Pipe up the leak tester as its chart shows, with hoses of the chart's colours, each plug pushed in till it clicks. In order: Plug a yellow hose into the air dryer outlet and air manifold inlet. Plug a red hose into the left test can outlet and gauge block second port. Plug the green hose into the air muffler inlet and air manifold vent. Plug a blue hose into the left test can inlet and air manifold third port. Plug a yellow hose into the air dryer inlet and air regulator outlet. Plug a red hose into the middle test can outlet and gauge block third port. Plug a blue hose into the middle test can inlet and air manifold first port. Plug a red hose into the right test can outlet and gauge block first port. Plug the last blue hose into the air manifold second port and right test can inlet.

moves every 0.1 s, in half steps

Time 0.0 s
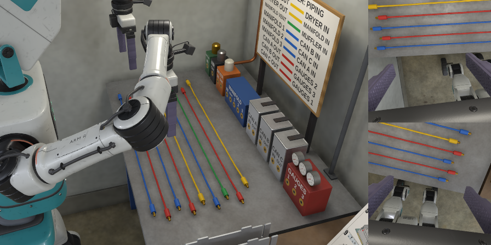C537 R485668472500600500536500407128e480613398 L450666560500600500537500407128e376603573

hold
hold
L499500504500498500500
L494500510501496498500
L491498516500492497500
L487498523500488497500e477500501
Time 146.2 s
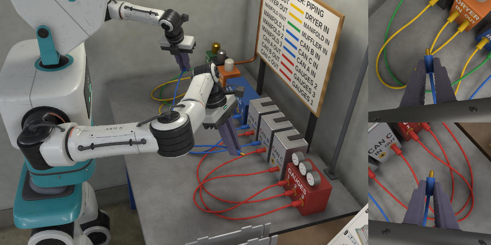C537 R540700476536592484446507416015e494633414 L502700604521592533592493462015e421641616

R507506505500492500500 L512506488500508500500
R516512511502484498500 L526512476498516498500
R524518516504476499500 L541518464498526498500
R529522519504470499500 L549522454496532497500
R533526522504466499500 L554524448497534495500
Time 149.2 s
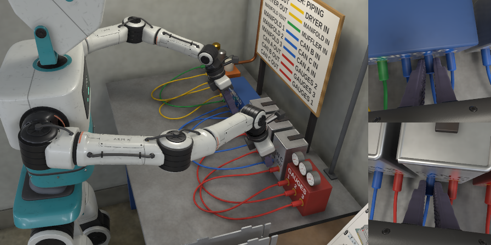C537 R572729495533591526528517405015e495657428 L550729569541591496528483406015e453654596

R521500506
R510500502 L510500502
R498500500503500496500 L498500498
R496500499 L496500497
L496500497
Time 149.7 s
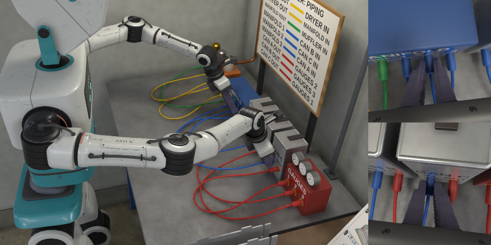C537 R572729495535590527528518406015e496657424 L550729569544590496528483406015e452654598

hold
hold
R496500499500500500510 L496500497500502502510
R496500499500500500508 L496500497500502502508
L496500497500500500500
hold
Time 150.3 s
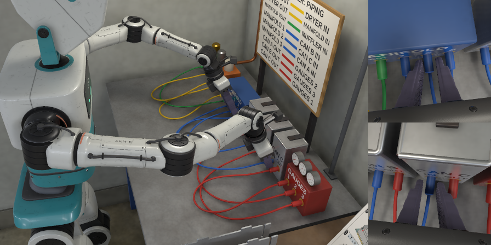C537 R571730495535590527528518406024e496657424 L550729569543590496528483406023e452654598

hold
hold
R498490498 L496492501
R491474492 L488474500
R480454486 L478454500
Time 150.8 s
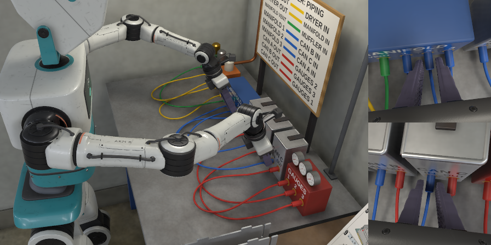C537 R570726494535590527528517406023e496655422 L548726569543590496528483406023e450653599

R471438481 L465436500e473464526
R466428474 L457428503
R461426467 L448428505
R460428465500500502540 L446430509500500502540
R459432465500500502540 L446432509500500502540
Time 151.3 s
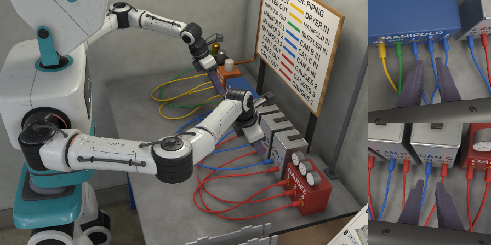C537 R560706486535590527528517405023e494644407 L535706570544590496528483406023e440645607

R463440467500500502540 L452442508500500502540
R472454475500500502540 L464454506500500502540
R484474485500500502540 L479472504500500502540
R495490495500500502537 L491490503500500502539
hold
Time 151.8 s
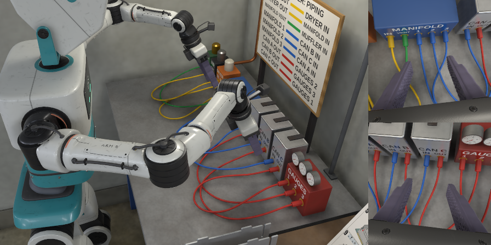C537 R555697481535590527527518405063e492639399 L528697572543590496528483406063e433642611

R500500500
hold
hold
hold
hold
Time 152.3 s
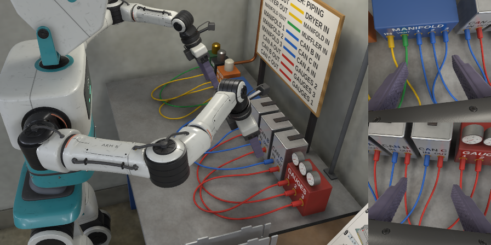C537 R554697481535590527527518405081e492639399 L528697572543590496528483406080e433642610

hold
hold
hold
hold
hold
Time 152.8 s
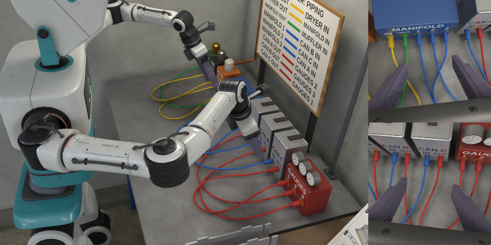C537 R555697481535590527527518405081e492639399 L528697572543590496528483406080e433642610

done
